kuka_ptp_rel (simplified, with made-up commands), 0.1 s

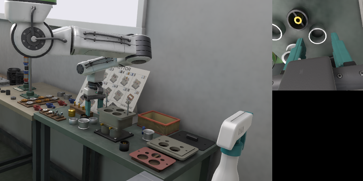R joints 24 88 -114 115 77 -69 19, 761 194 858, 0 0 -100, 97 -25 0, 52. Torso joints 434. Base. Camera -104 -782 1306, 75 62 -24, 65 -75 8

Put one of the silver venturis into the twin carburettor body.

PTP_REL {A1 -0.13, A2 -0.73, A3 -0.55, A4 -0.54, A5 -0.77, A6 0.27, A7 -0.04}
